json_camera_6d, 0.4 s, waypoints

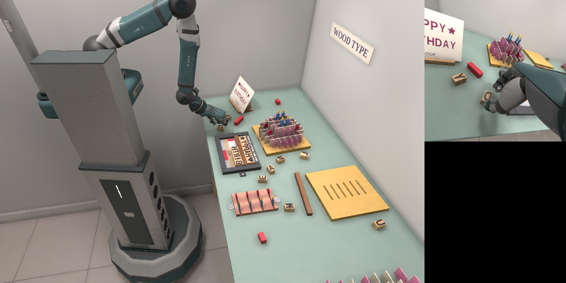R 35 -86 1275, 19 50 85, 95 13 -29, 23, tips 15 20 124, 15 74 125, 6 43 74. Base. Camera 824, -5 -75 -66
{"arm": {"position": [0.035, -0.086, 1.275], "rotation": [0.254, -0.858, 0.446, 0.949, 0.133, -0.286], "gripper": 0.023, "thumb": [0.015, 0.020, 0.124], "index": [0.015, 0.074, 0.125], "middle": [0.006, 0.043, 0.074]}, "base": [0.000, 0.000, 0.000]}

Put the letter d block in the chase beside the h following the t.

{"arm": {"position": [0.039, -0.073, 1.290], "rotation": [0.247, -0.859, 0.448, 0.952, 0.127, -0.279], "gripper": 0.019, "thumb": [0.015, 0.023, 0.124], "index": [0.015, 0.070, 0.125], "middle": [0.006, 0.043, 0.074]}, "base": [0.000, 0.000, 0.000]}
